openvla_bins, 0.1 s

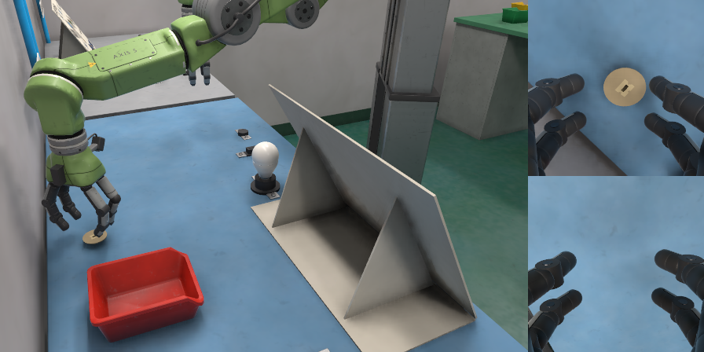R -179 -273 1168, 0 87 50, 23 49 -84, 64, tips 19 -40 147, 18 40 147, -18 40 146, -18 -39 146. L -328 83 794, -2 87 49, 97 13 -20, 53, tips 18 35 147, 18 -34 147, -18 -34 146, -18 34 147. Base. Camera 515, 0 -87 -50

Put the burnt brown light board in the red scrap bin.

128 128 128 128 128 128 129 128 128 128 128 128 128 128 128 128 128 128 128 129 129 127 128 116 121 110 128 128 128 128 128 128 128 128 128 128 128 128 128 128 128
